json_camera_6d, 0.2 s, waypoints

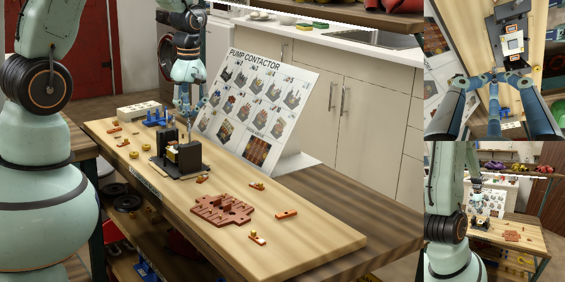R -62 -79 1359, -1 93 38, -98 -9 19, 8, tips 0 -13 146, 11 6 146, -11 5 146. Base. Camera 589, 0 -93 -37
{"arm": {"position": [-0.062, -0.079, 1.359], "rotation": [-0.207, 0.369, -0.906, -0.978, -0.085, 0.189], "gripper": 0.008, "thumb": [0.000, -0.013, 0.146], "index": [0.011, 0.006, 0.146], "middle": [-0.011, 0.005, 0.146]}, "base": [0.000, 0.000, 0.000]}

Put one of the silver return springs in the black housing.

{"arm": {"position": [-0.054, -0.046, 1.327], "rotation": [-0.216, 0.362, -0.907, -0.976, -0.083, 0.200], "gripper": 0.000, "thumb": [0.000, -0.005, 0.143], "index": [0.000, 0.001, 0.140], "middle": [0.000, 0.001, 0.141]}, "base": [0.000, 0.000, 0.001]}
